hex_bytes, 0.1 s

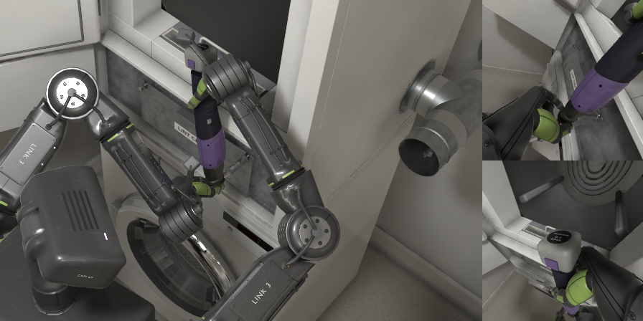R 12 1154 1060, -45 88 14, 57 16 81, 30, tips 16 21 124, 21 62 125, 4 69 126, -12 71 121, -27 86 109. L 45 1331 980, 68 50 53, 72 -36 -59, 12, tips 17 -30 124, 17 -67 125, 7 -46 63, -10 -43 56, -22 -41 51. Base. Camera 1583, 6 78 62, 100 -8 0

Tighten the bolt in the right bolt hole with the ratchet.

800800800800800800D817F48087FE8008008007FA7F07FA8008008008007F4800800800800800800800FFF800800800800800800800800800800800800800800800800800800
